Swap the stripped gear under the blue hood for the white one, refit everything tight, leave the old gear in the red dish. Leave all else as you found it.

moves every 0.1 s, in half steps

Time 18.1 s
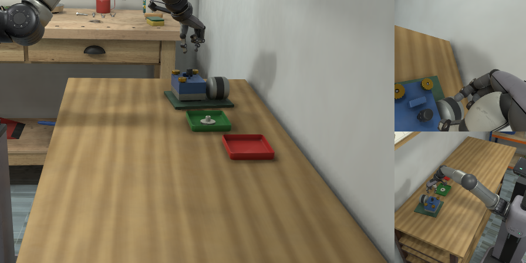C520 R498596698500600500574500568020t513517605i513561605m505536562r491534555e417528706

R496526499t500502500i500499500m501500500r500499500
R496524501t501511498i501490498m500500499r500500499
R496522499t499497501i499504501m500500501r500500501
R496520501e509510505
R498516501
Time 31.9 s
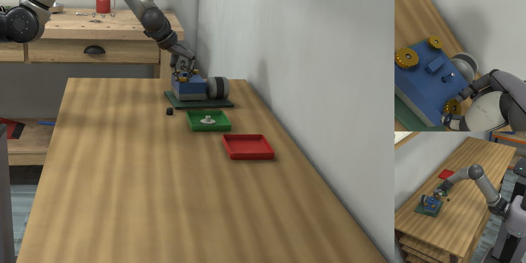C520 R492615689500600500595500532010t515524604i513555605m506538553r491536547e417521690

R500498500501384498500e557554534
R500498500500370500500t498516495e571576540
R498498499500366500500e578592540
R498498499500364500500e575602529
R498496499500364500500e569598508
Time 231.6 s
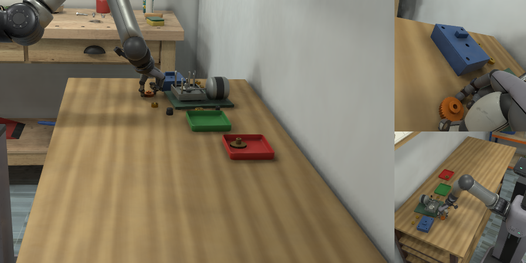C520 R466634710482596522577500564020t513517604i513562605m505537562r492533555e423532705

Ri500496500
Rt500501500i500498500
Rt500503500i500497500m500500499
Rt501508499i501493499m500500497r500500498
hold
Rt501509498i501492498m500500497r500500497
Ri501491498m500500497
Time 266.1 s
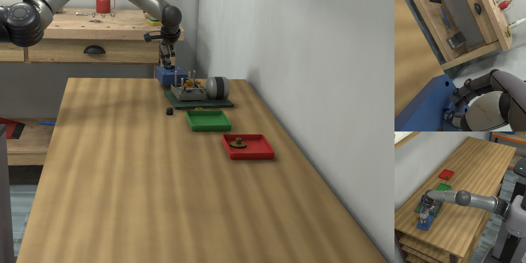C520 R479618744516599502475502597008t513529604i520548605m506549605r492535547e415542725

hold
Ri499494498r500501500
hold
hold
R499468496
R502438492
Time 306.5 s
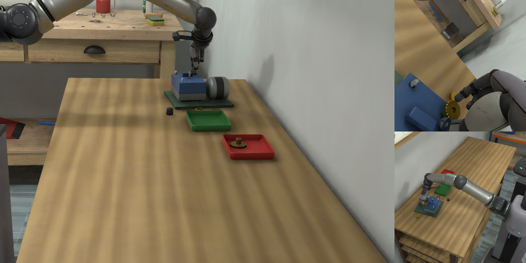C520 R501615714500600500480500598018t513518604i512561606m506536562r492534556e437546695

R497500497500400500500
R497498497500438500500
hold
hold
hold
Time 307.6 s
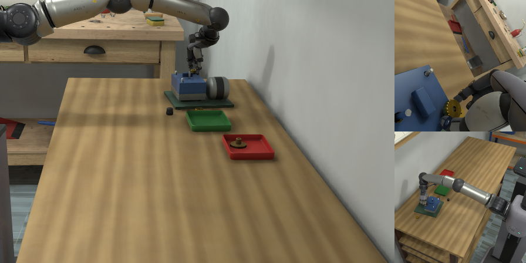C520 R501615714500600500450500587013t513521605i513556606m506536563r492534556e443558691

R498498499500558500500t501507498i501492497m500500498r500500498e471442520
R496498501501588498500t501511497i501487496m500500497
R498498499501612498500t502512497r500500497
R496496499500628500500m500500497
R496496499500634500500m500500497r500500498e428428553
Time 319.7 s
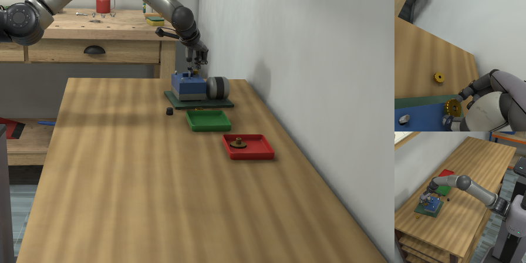C520 R501615714500600500564500577010t512523604i513555605m506537560r492534554e425535706

R496498501499624498500m500500497r500500498e428506593
R498498501501620498500r500500498
R498498501501614498500t502513497i501487496m500500497r500500498
R499498502501608498500e441604618
R499498502500606500500m500500497r500500498
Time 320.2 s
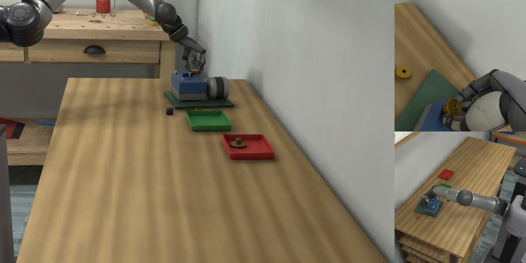C520 R501615714500600500600500498010t512524604i513556605m506537556r492534551e411543728

R499498502500608500500
R498498501500612500500
R498498499501620498500t504514496m500501499r500501498e518624522
R498498499501626498500
R498498499498630499500
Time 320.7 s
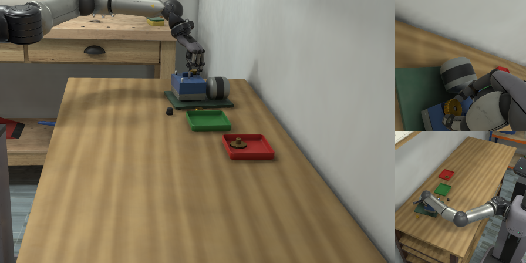C520 R501616714500600501564501423010t511524604i513556605m506537553r492535548e410571740

R498498499498628499500e591540446
R498498499500622500500t504513496m500500499r500501499
R500498500502614501500
R498498499502588501500
R497498497502552501500t507512496
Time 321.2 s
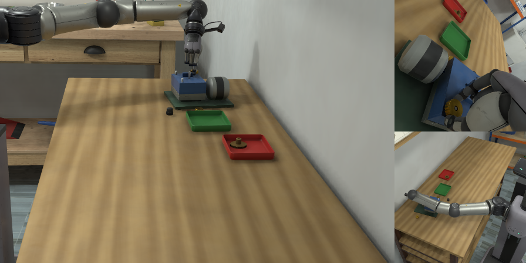C520 R502616714500600499482499402010t508525604i513556605m506538552r492536547e430575724

hold
R496496499502506501500t509513496
R498498499
hold
hold
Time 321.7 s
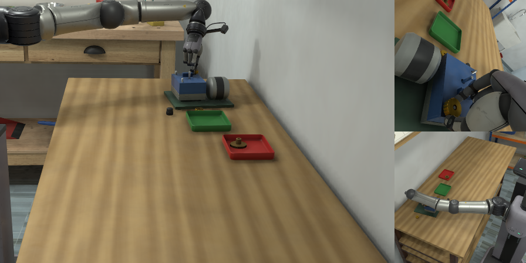C520 R501616714500600499473499404010t509525604i513556605m506538552r492536547e433575721

Rt505506499i501493499
Rt499500500i500500501
Rt500498500i500501500
Rt501497500i500503500
R498498499t501497500i500504499
Rt501497500
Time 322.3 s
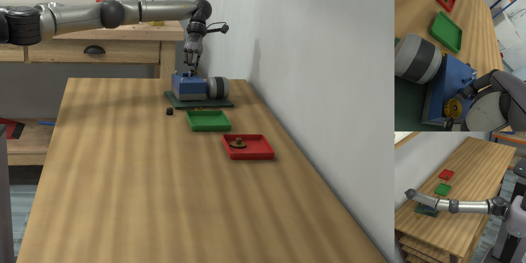C520 R501615714500600499473499404014t509521604i513558605m506538552r492536547e433575720

Ri500504500
Ri500504500
Ri500505500
hold
Ri499505501
Ri499506501
R497484497500496500500
R498462499500492500500
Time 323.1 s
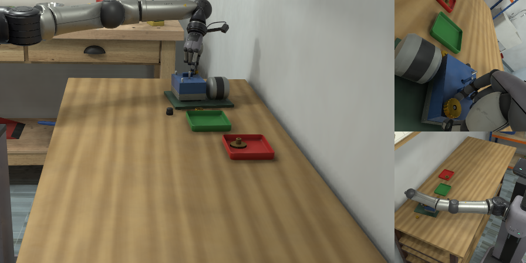C520 R501614714500600500474499403018t509520604i513562605m506538552r492536547e433575720

R500452508500468500500i499505500
R502458521500434500500t500499500i499501500m500500501r500500501e445488559
R503476532500404500500t502498500i500497500m500499505r500499504e415498581
R504488537501390498500m500500506r500498505e409498579
R504498537501386498500t502498501m500500505r500498506e410492565
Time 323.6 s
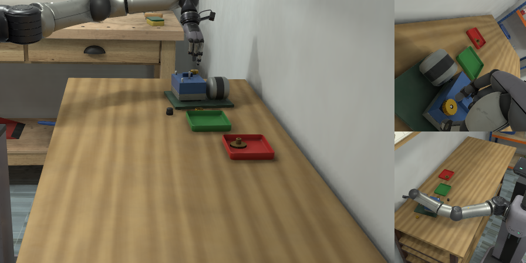C520 R503608720500600501531501405019t511518604i513562605m506537557r492534551e421572732

R506502535499386498500t502499501m500500505e423480548
R506506535498386499500m500499504r500500503e436466531
R506508535498386499500t501500500r500500502e454448515
R506514535498386499500e471430498
R507520533499386498500e494410477
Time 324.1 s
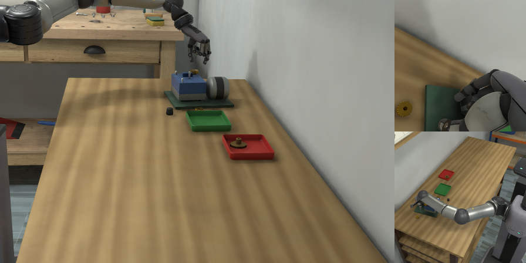C520 R505610728499600500593501462019t512517605i513562605m506536562r492534555e408563739

R507532533501388498500e520402454
R507546533501390498500e550404430
R504558528501406498500e565430423
R502566520499434498500
R501556511499462498500
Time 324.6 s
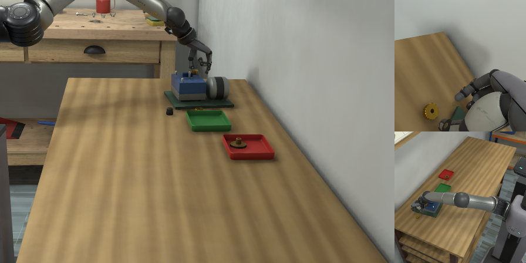C520 R506622734500600500595500530020t512517605i513562605m506536562r492534555e416546726

R498532506500482500500
hold
hold
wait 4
R499498498
hold
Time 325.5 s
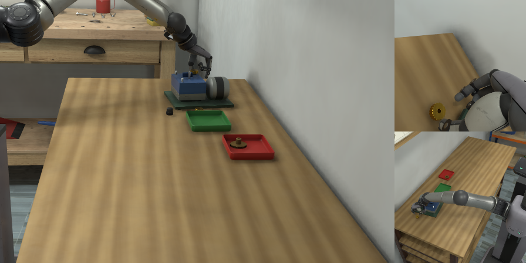C520 R506625734500600500594500535020t512517605i513562605m506536562r492534555e419546724

hold
hold
R499520502
R501540504
R501550504
R501542502
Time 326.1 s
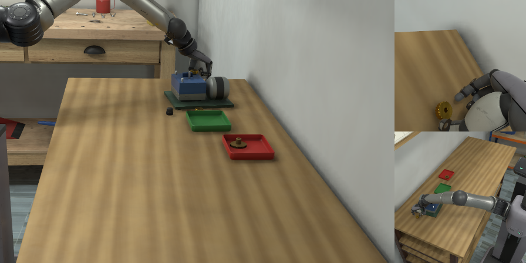C520 R507630735500600500594500535020t512517605i513562605m506536562r492534555e422548723

R499524502
R498510499
hold
hold
Rt500504500i500495500
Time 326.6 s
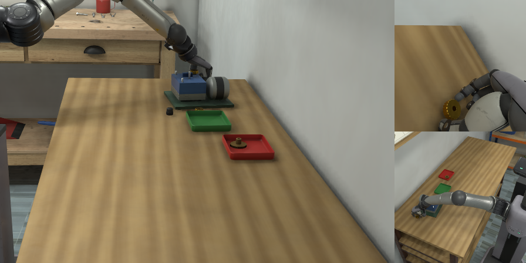C520 R507634735500600500594500535019t512517605i513562605m506536562r492534555e423549722

Rt500505500
Rt500505500i500495500
Rt500505500i500494500
Rt500504500
Rt500501499i500498499
Rt501505498i501494498m500500499r500500499
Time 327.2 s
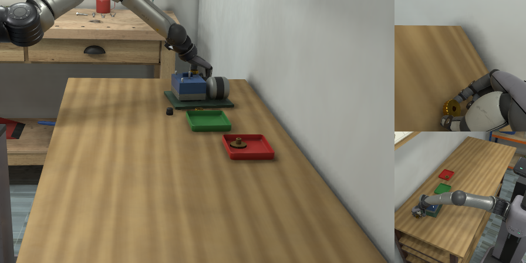C520 R507634735500600500594500535012t512522605i513556606m506536562r492534555e423549722

Rt501508498i501492498m500500497r500500497
hold
Rm500500497
Rm500500497r500500498
Ri501492498r500500498
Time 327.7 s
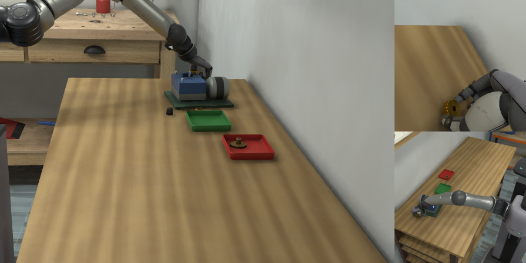C520 R507634735500600500594500535011t513523604i513555606m506536558r492534552e423549722

hold
Rm500500497r500500498
R498496499
R498486499
R498474499m500501499r500501499
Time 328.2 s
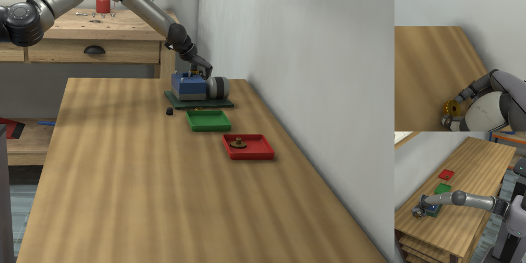C520 R507633735500600500594500535011t513523604i513555606m506536554r492534549e423549722

R496460499
R496452499
R496462499
R498478499t500507498r500501499
hold
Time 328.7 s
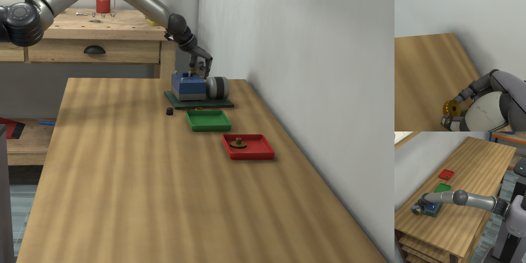C520 R507626735500600500594500535011t513523604i513555605m506537554r492535548e420546723

hold
hold
R495468496500492500500
R492438493500480500500e489468486
R483418480500454500500e497444455
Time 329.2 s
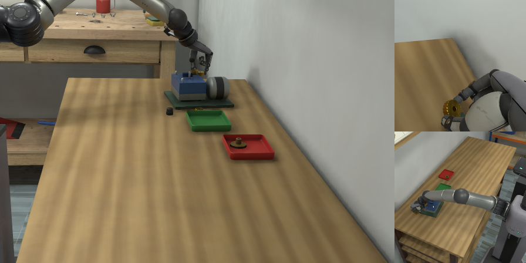C520 R506620735500600500591500541011t512523604i513555605m506537554r492536548e419544722

R474418469498428499500e511436428
R468436459500406500500e528444408
R466454454500396500500e538464407
R466474454500392500500e546488418
R465484456500390500500e546512443
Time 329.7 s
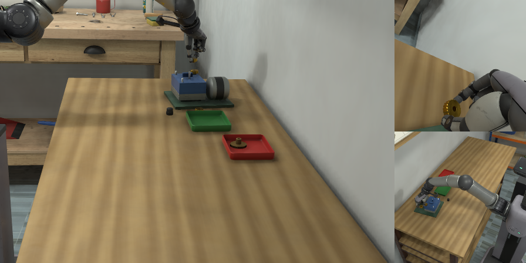C520 R499608726501600500541500591011t512523604i513555605m506537554r492536548e424533705

R463492456500390500500e546528459
R463496456499390502500e544542480
R463498456499392502500e543546484
R463500456499392502500e541546483
R463502456499392502500e537544482
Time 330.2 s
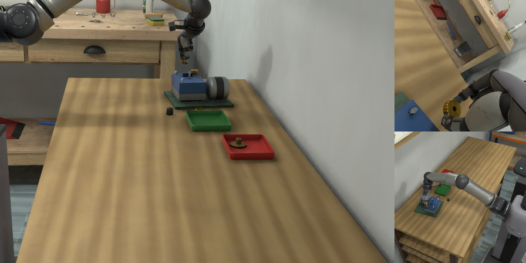C520 R492608717501600500461500592011t512523604i513555605m506537554r492536548e433540699

R465502458499394502500
R469506464498408501500
R475508472498428499500
R484506483500456500500
hold
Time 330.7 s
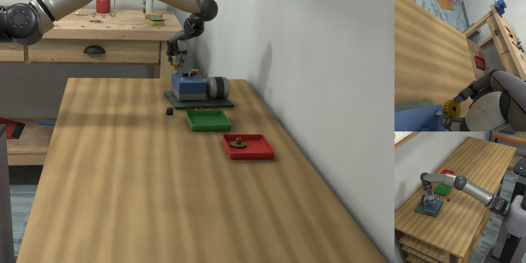C520 R486609710500600500417500556011t512523604i513555605m506537554r492536548e436545697

hold
hold
R498498499498500499500
hold
R498502499
R498508499
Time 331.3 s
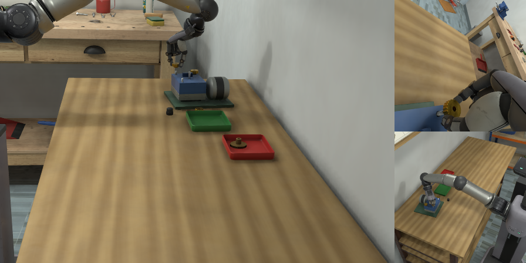C520 R487610710500600500417500555011t512523604i513555605m506537554r492536548e437546697

R498514499
R498516499
R498516499
R498518501
R498514501
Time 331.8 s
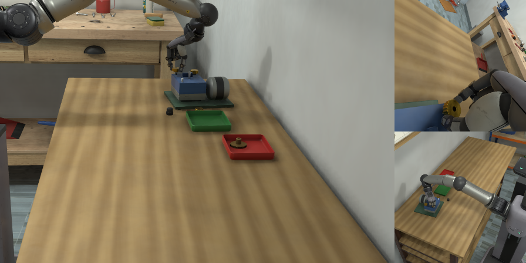C520 R487614710500600500417500556011t512523604i513555605m506537554r492536548e438547697

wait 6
R498500501
hold
hold
hold
R498498501500510500500t501511497i502489496
R498498501500528500500t501512497i502488496m500501499
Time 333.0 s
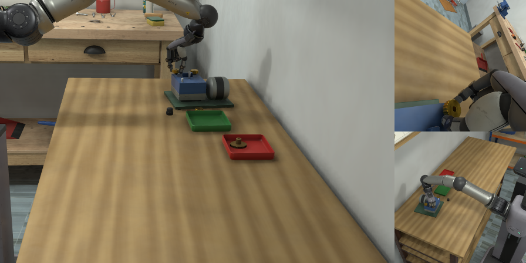C520 R487614710500600500418500557011t512523604i513555605m506537554r492536548e438548697

R498498501500564500500t501513497i502487496r500501499e482470503
R498498499500600500500
R496498499500624500500e454446528
R498498499501632498500e444446540
R498498499501634498500
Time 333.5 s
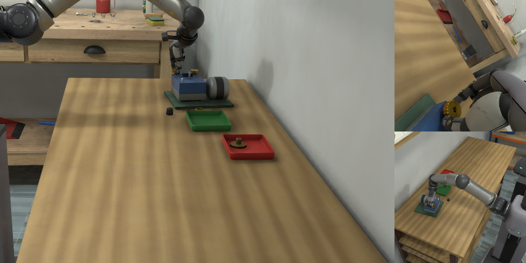C520 R486614710500600500474500597011t511522604i513554605m506538553r492537547e430538701

R498498499501634498500e432452546
R498498499500632500500
R498498499500632500500
R496498499500632500500e419486569
R496498499500632500500
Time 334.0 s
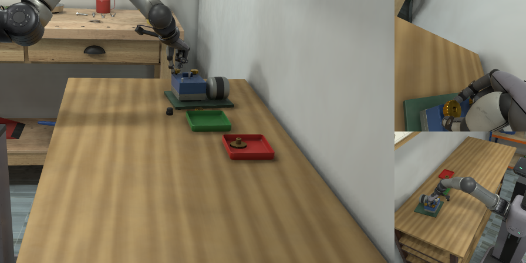C520 R487614710500600500569500573011t511523604i513554605m506538553r492537547e415529712

R496498499501622498500t504513497
R496498499499612498500
R496498499499602498500
R498498501500596500500
R498498501500592500500
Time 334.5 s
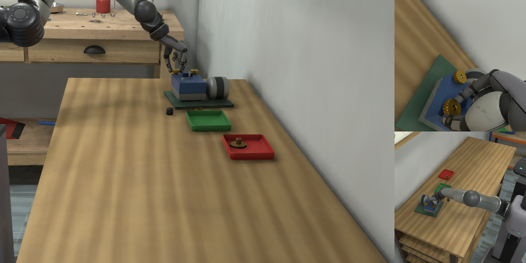C520 R486614710500600500600500495010t513524604i513556605m506538553r492537547e400536729

R498498501500592500500
R498498501498600499500
R498500501500608500500e496652555
R498500501500618500500
R498498501501628498500
